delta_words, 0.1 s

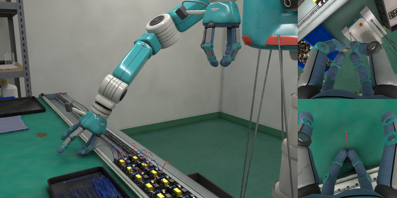R -214 333 781, -50 86 -12, 43 37 82, 69, tips 0 -73 123, 72 0 123, 0 9 123, -9 0 123. L 160 53 628, 0 100 0, -65 0 76, 16, tips 0 15 123, 15 0 123, 0 -15 123, -15 0 123. Camera 348, 0 22 98, 100 0 0

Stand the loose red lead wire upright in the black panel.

R down 3 away 1 tipaway 0 close 4t500500500i500500500m500492496r508500496 L left 1 open 1t500500500i500500500m500500500r500500500
